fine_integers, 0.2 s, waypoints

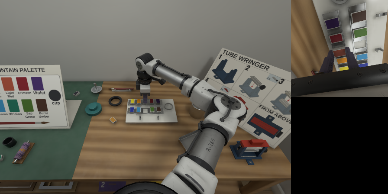R 794 1 50, 0 -1 -100, -100 -1 0, 31. Base. Head 0 45. Camera 252 0 603, 71 0 -71, 0 -100 0
79439,80,5025,22332,-22056,143,3073,0,0,0,1,7837

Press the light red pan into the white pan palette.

79528,132,4247,22334,-22057,139,0,23,26,-1,0,7830
